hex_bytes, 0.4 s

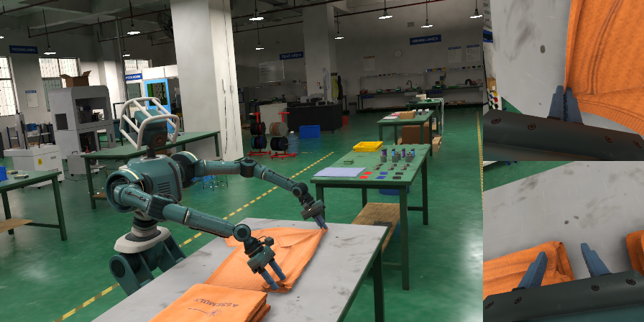R 68 670 1444, 53 82 -22, -44 5 -90, 60. L 331 687 2025, 46 86 -23, -76 51 40, 3. Base. Camera 1512, -1 16 99, 100 9 0

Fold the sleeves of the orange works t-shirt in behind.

89E7E45978076F781973F800800800800800800F50800800800
